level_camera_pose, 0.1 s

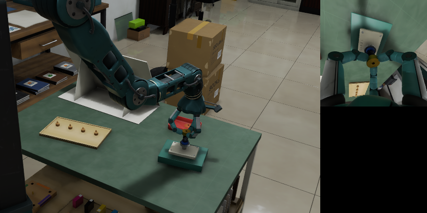R 147 768 1223, -11 98 -18, -53 -21 -82, 24, tips 0 -22 135, 16 9 136, -17 10 136. Base. Camera 871, 4 47 88, 100 -7 0
R537692556489598482447479418024t500500500i500500500m500500500 B500500500

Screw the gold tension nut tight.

R537692556489598482448479417009t500503498i497497497m504496497
